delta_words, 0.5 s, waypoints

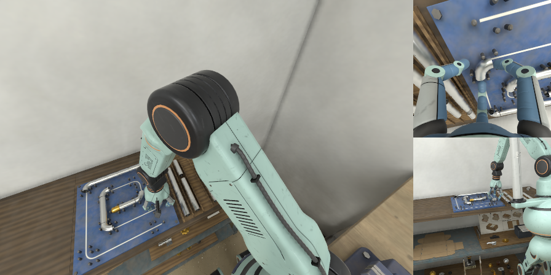R -203 689 293, -12 99 2, -96 -13 27, 51, tips 0 -35 147, 28 16 147, -28 16 146. Base. Camera 1528, 0 71 70, 100 0 0

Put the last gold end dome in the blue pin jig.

R right 34 up 36 away 51 tipnear 1 cw 9 tipright 1 close 15t500510498i491495498m508495498
